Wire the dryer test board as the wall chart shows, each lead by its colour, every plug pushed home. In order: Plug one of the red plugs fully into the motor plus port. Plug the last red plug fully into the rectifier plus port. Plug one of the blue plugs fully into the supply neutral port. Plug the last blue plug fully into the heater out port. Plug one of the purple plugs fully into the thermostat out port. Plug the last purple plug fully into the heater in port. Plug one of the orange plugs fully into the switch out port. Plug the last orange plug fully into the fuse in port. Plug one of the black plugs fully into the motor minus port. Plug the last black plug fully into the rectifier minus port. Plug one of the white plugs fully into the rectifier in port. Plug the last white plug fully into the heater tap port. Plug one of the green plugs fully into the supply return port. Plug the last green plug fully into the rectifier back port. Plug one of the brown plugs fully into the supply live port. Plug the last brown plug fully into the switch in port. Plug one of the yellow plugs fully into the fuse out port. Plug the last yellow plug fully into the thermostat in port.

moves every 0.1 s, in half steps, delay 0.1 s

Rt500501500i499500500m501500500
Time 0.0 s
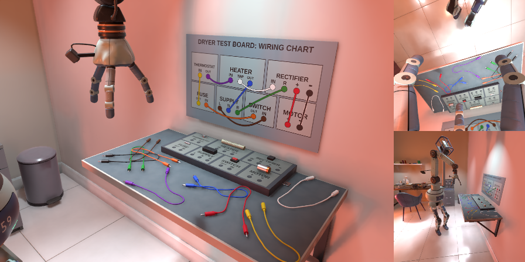C522 R452551418500600500497500600142t500418647i571541647m429541647e382447386

Rt500512500i490494500m510494500
hold
Rt500511499i491495499m509495499
Rt500507499i491495499m509495499
Rt500506500i490495500m510495500
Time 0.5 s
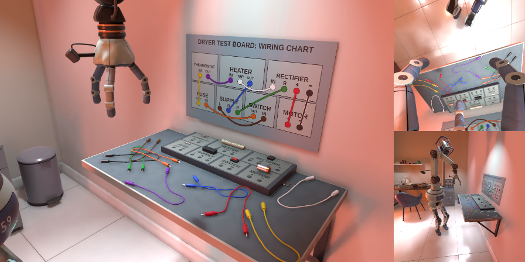C522 R452551418500600500497500600126t500429647i561535647m439535647e382447386

Rt500505500i490494500m510494500
Rt500506500i489494500m511494500
Rt500507500i490494500m510494500
Rt500508500i490494500m510494500
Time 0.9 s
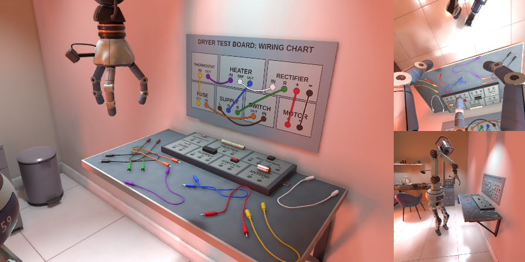C522 R452551418500600500497500600102t500437647i549529647m451529647e382447386

Rt500508500i490494500m510494500
Rt500508500i490494500m510494500
Rt500509500i490494500m510494500
Rt500509500i490494500m510494500
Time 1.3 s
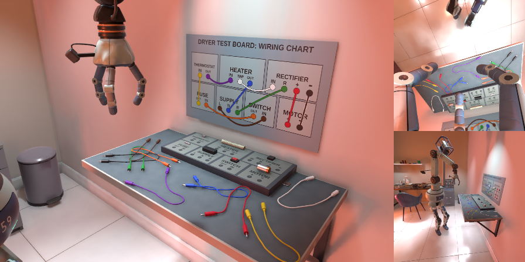C522 R452551418500600500497500600077t500447646i538522647m462522647e382447386

Rt500512500i490494500m510494500
Rt500512500i489494500m511494500
Rt500512500i489494500m511494500
Rt500512500i490494500m510494500
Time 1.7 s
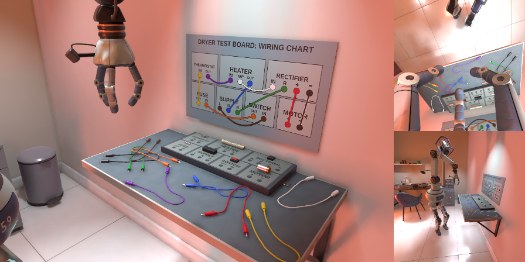C522 R452551418500600500497500600051t500460647i526515647m474515647e382447386

Rt500512500i495497500m505497500
Rt500512500i496498500m504498500
Rt500504500i498499499m502499499
Rt500508497i487492494m513492494
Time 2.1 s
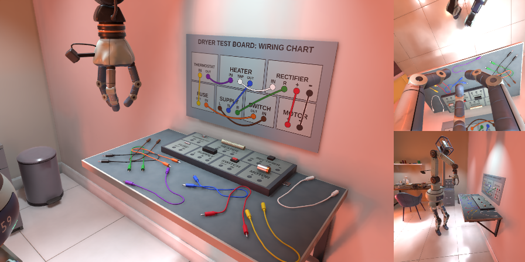C522 R452551418500600500497500600028t500475647i518510647m482510647e382447386

Rt500504500i499499500m501499500
Rt500510496i489494494m511494494
Rt500517492i482490488m518490488
Rt500500501i505503502m495503502
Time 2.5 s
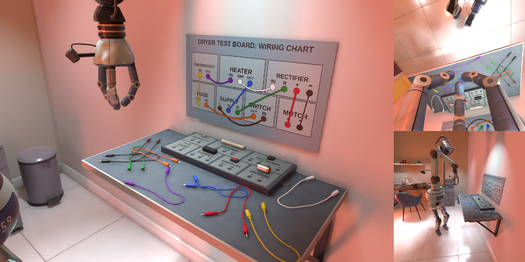C522 R452551418500600500497500600014t500482645i511507645m489507645e382447386

Rt500494504
hold
hold
R500502500
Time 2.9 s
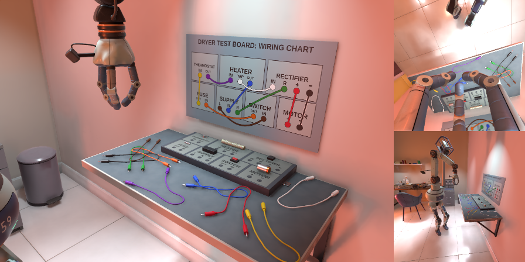C522 R452551418500600500497500600018t500482646i514508646m486508646e382447386

R500510500e500508500
R497522500e500522500
R497534500e499538499
R497542500500500500500e499546499
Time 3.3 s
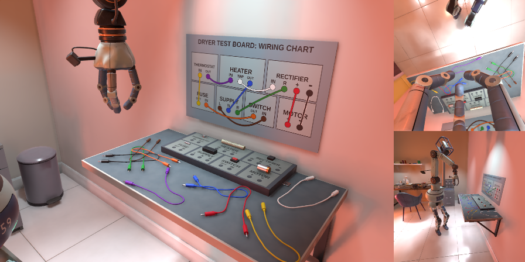C522 R452552418500600500497500600021t500481647i516509646m484509646e382449386

R500548500e503548500
R503546500e503544500
R503542500e500540500
R500540500e500540500
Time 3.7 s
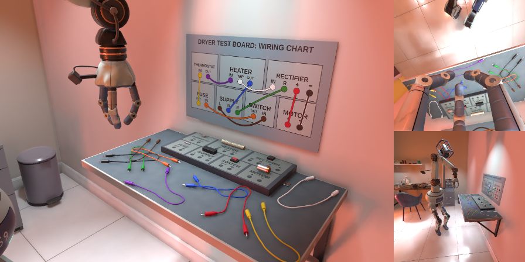C522 R451564418500600500497500600021t500481647i516509646m484509646e383459386

R500538500e500540500
R503538500e501540499
R503540500e501540499
R500540500e501540499
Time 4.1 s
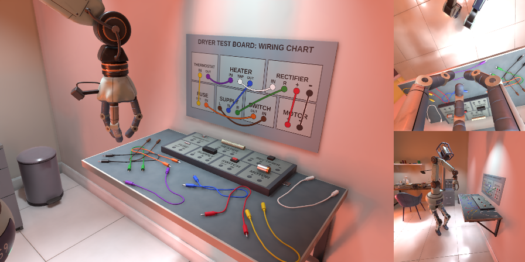C522 R452571418500600500497500600021t500481647i516509646m484509646e383468386

R500542500e501540499
R500540500e501540499
R500540500e501540499
R500540500e500540497
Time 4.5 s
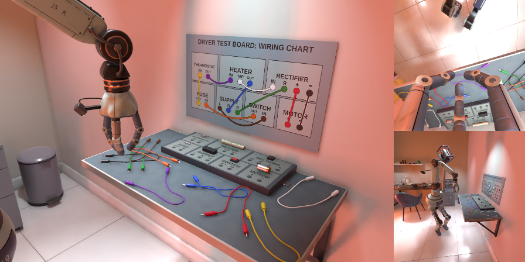C522 R452582418500600500497500600021t500481647i516509646m484509646e383477386

R500536500e498540496
R500526500e496540493
R500514500e494524495
hold
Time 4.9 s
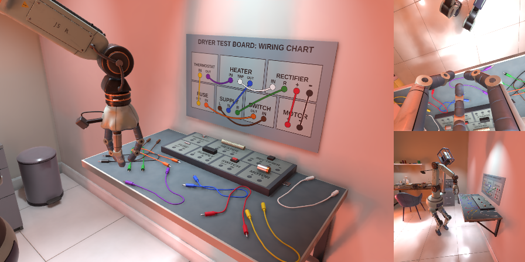C522 R452589418500600500497500600021t500481647i516509646m484509646e383485385

hold
hold
R500502500
hold
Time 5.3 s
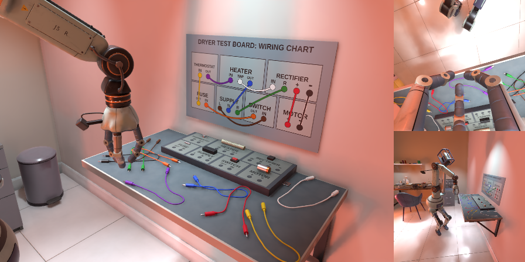C522 R452590418500600500497500600021t500481647i516509646m484509646e383486385

R500500500
Re497506497
R500498500e493512496
Re490520493
Re488526492
Re488532489
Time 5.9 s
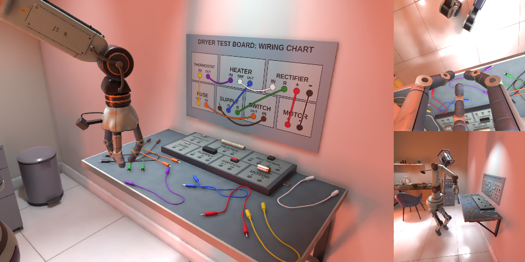C522 R452589418500600500497500600021t500481647i516509646m484509646e382489384

Re487536488
Re488540486
Re488542486
Re491542486
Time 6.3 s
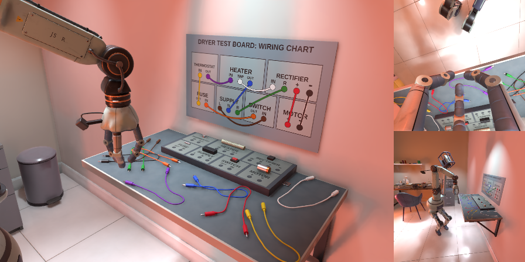C522 R452589418500600500497500600021t500481647i516509646m484509646e379497381

R500500500500500500500e493542487
Re494538489
R500502500e497534492
Re498530493
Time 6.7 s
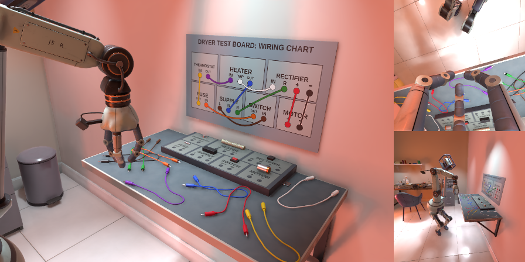C522 R452589418500600501497499600021t500481647i516509646m484509646e377506378

Re500524494
R500502500e500518497
Re501510499
hold
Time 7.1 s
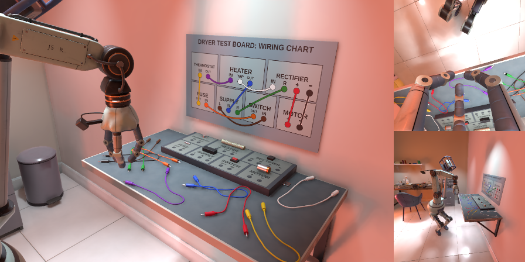C522 R452590418500600500497500600021t500481647i516509646m484509646e377511377

hold
hold
B502499504
B506497512
B511494523
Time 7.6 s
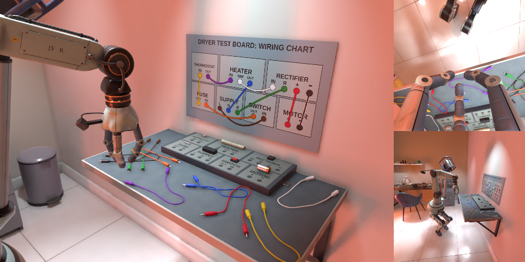C522 R452590419500600500497500600021t500481647i516509646m484509646e377511377

B516492534
B521490544
B525488553
B529486561
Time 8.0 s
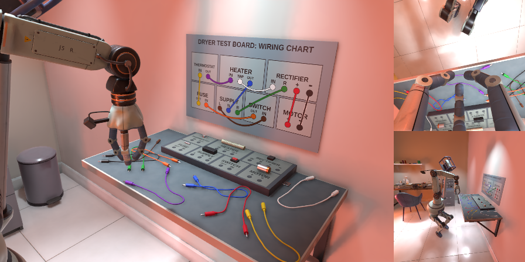C522 R455590423500600500487500599021t500481647i516509646m484509646e384511375

B532485567
B534484572
B536483576
B537483577
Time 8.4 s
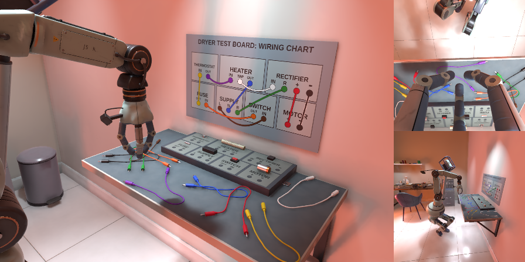C522 R459590432500600500470500595021t500481647i516509646m484509646e400511372

B537483577
B537483577
B535484573
B533485569
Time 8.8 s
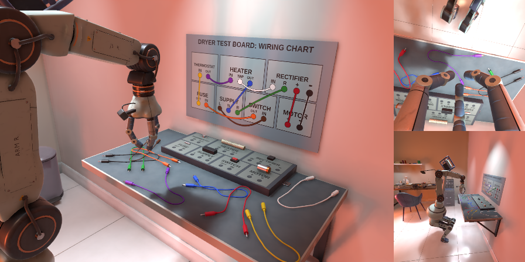C522 R463590446500600500446500584021t500481647i516509646m484509646e420511372

B529486562
B526488555
B522489547
B517491537
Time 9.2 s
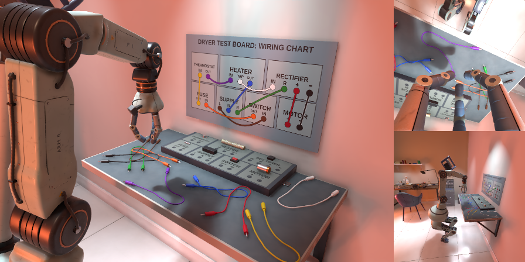C522 R462590457500600500431500572021t500481647i516509646m484509646e435511377

B512494526
B507497515
hold
hold
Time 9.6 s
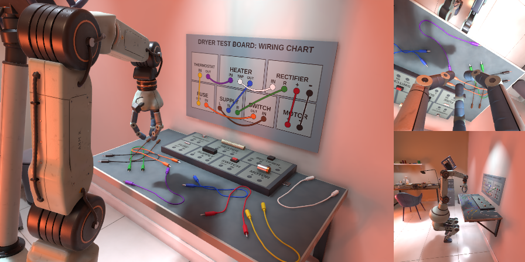C522 R462590462500600500425500566021t500481647i516509646m484509646e441511379

R501500496 B500500500
R510502493500502500500
R522504482499510501500
R534504466497524500500
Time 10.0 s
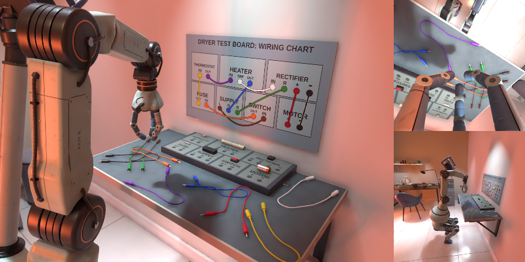C522 R462590462500600501425500566021t500481647i516509646m484509646e441511379

R552508450494552500500
R565512440493576502500
R572514436490586502500
R572514436489588503500
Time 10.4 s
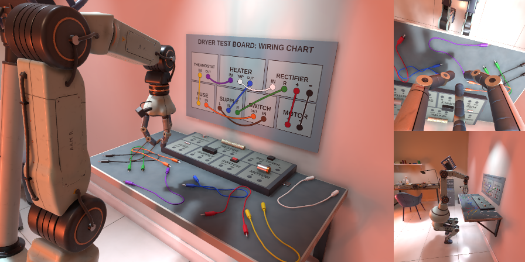C522 R471591453498600498447501585021t500481647i516509646m484509646e436511378

R572516436487590502500
R570518434489590500500
R572520433489590500500
R572522436489590500500
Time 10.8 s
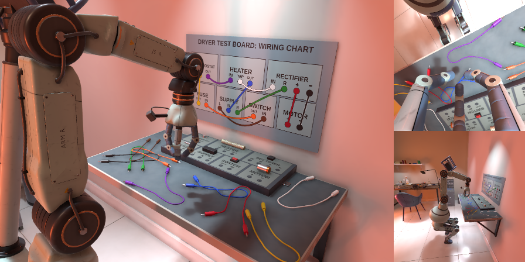C522 R489595437492599493520508598021t500481647i516509646m484509646e433511384

R573528434487592502500
R570534434489592500500
R565544437489588500500
R558552445490582502500
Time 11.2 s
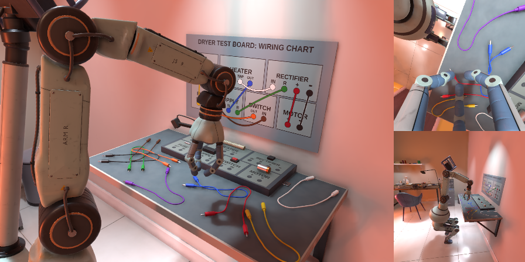C522 R502600425485599493571515568021t500481647i516509646m484509646e439512393

R540554461493556502500
R518546478496526499500
R505532491
R501516499
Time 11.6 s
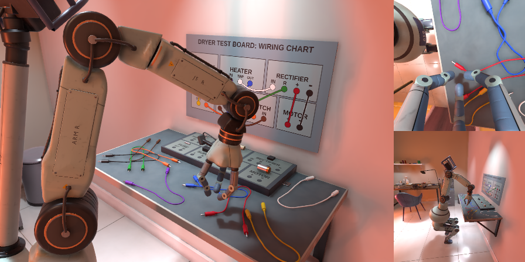C522 R513612414481598496595520522021t500481647i516509646m484509646e448514397

R500508500
hold
hold
hold
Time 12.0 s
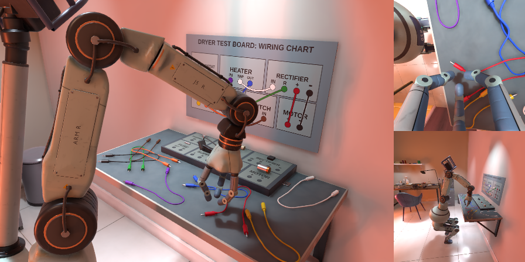C522 R513614414481598496596519522021t500481647i516509646m484509646e449515397

R497506500t500502499i497499499m503499499
R494514500500502500500t500506498i493496497m507496497
R490524499t500502499i498499499m502499499
R489532497500502500500t500504499i496497498m504497498
R490534499500502500500t500499501i501500501m499500501
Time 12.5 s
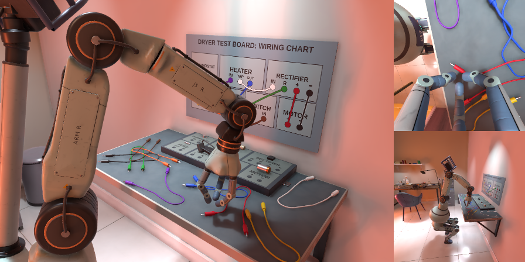C522 R512617414482598496596519521012t500485645i512507645m488507645e450515397

R494528500t500503499i497498499m503498499
R497522500t500497501i503502502m497502502
R500516500t500498501
R500512500
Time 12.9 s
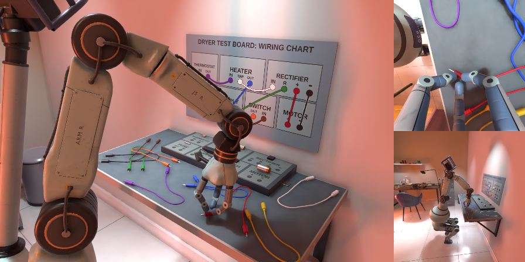C522 R510624413481598496596519520011t500486645i511506645m489506645e451515398

R500508500
Rt500499501
Rt500498501
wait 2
R499506499499500501500
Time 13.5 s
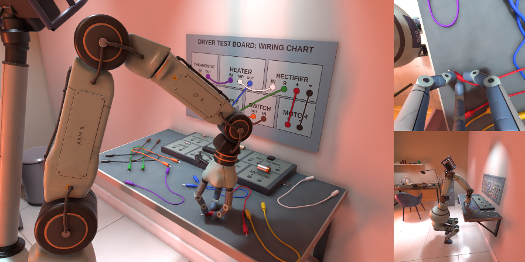C522 R510625413481598496596519520017t500484646i514508646m486508646e452516398

R496506499499500504500t500498502
R496506499499500504500t500497502
R496506499499500504500
R496506499499500504500
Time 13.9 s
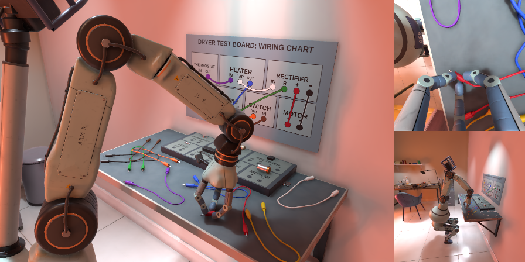C522 R510625413479598495595522520016t500485646i514508646m486508646e453516398

R497504500499500504500t500496502
R500504500499500504500t500496502
R500504500499500504500t500497501i496498500m504498500
R497506500500500506500t500499500
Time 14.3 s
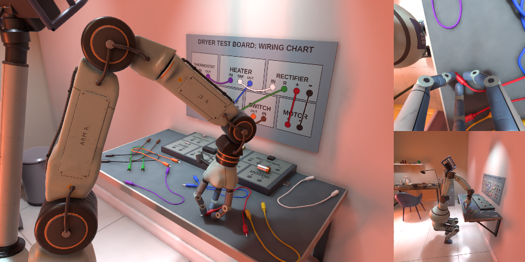C522 R510625413475597494595525520017t500484646i514508646m486508646e455516399

R497506500499500507500
R499504499497500511500i501500500
R499506499496500513500t500502500i496497498m504498498
R499506499497500509500t500505499i492495496m508496496
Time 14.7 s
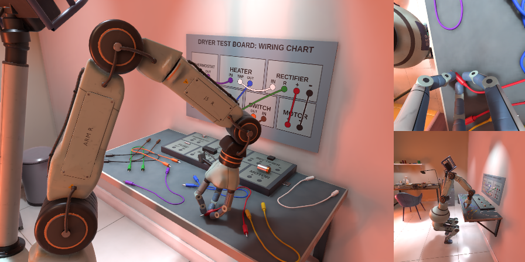C522 R509626413469595493593532520014t500484646i513508647m488507647e458518400

Rt500506498i491495496m508495496
R496504499i491495495m508495495
Rt500506497i490494495m509495495
Ri489494494m510494494
R497500500
R497492500
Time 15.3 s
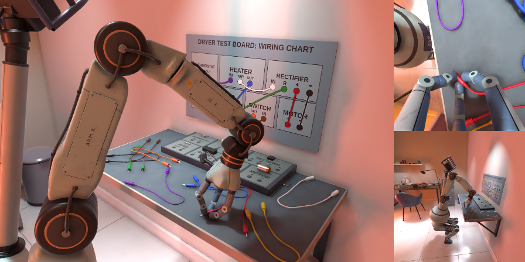C522 R509626413467594493592534519010t500486645i512507646m489506646e460518400

R500476500500502500500
R503458503499504499500i490495495m510496495
R510440512491518486500m511497495
R518428525485532472500i490496495
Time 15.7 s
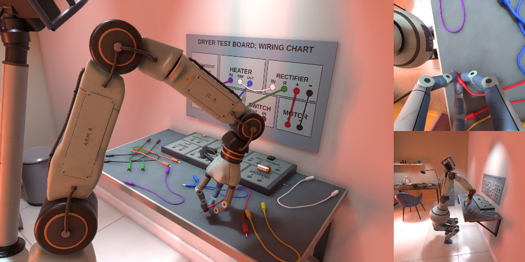C522 R509622413467594493592534519009t500487645i511506646m489505646e458517399

R525434537481542465500
R535448547478546462500
R541464555478548460500
R543476560478548460500
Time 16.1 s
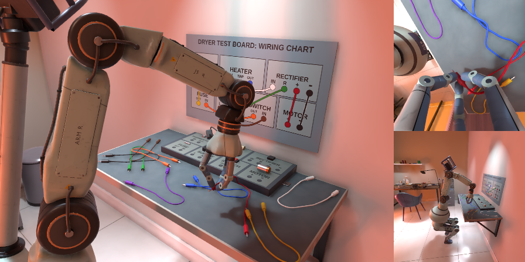C522 R515607421487598486599511486009t500487645i511506646m489505646e449515397

R546486562479548461500i489496495
R549494565478548460500
R549498565479548458500
R550500567478550457500
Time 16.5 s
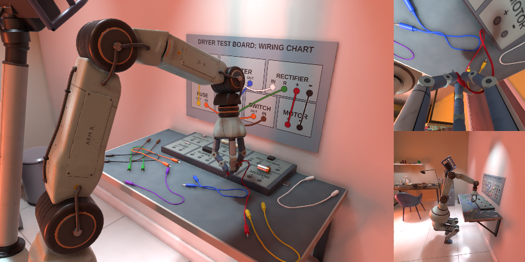C522 R524603432506596472588482457009t500487645i511506646m489505646e455517403

R550502567479550458500
R550506567479548458500
R547516561478546460500i489497494m511497494
R541530553481542465500
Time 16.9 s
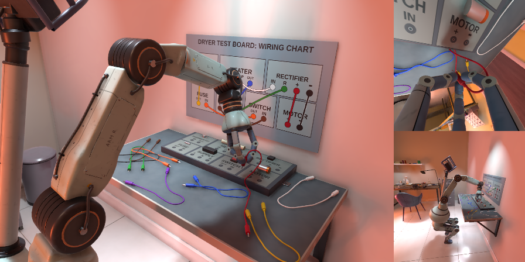C522 R537603448521583449552446434009t500487645i511506646m489505646e467528419

R528540535487528476500
R515542514493512487500
R504530501497504494500
R500516500m512498495
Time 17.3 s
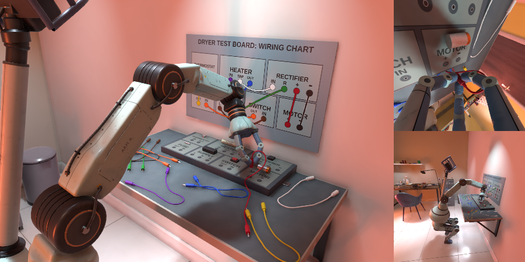C522 R544610456523573435525431432009t500487645i511506646m489505646e475542432

R500506500
hold
Rm512497494
Ri488496495
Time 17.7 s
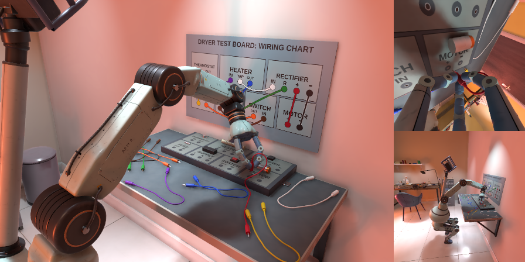C522 R544612456523572435525431432009t500488645i511506646m489506646e476543432

Rt500503499
R499502501
R497504506i488496494
R497506509499500501500
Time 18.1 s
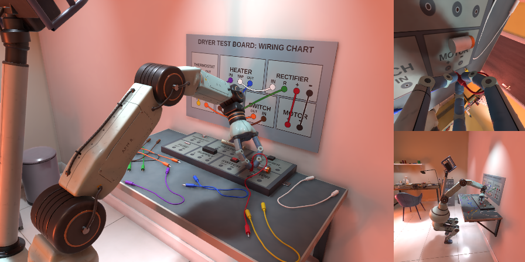C522 R544612456523572435525431432009t500488645i511506646m489506646e476543432

R496506507
R499508504499500501500
R499508501
R498508496
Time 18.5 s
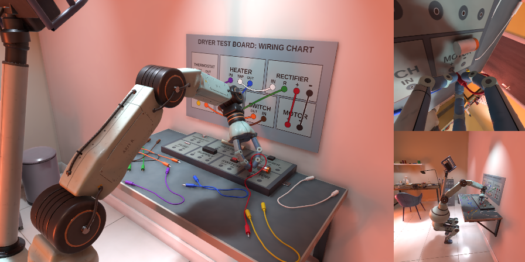C522 R543614457523572434525431433009t500487645i511506646m489506646e476544434

R497508492
R498508496
R500508500i487497494
R501510501i488497494
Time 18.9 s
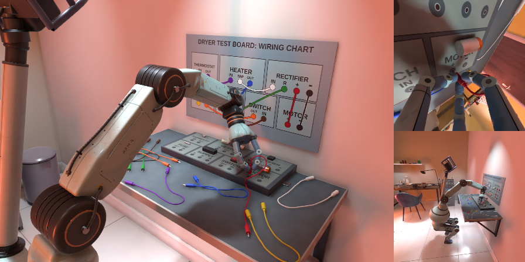C522 R543615456523572434525431433009t500488645i511506646m489506646e476544433

R501510501
R500512500t500502499m512497494
R500510500
R500508500
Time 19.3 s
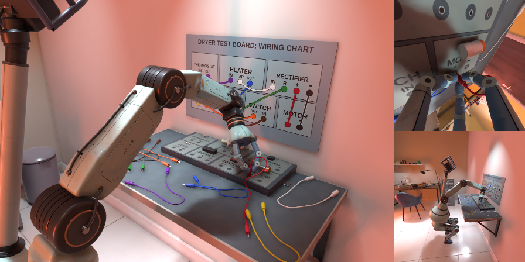C522 R543617457523572434525431433009t500488645i511507646m489507646e476545434

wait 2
Ri491496496m509497496
R500502500501500501500t500501500i497499499m503499499
R499502499506498503500t500499500i501500500m499500500
R500500497511496505500t500496500i503501500m497501500
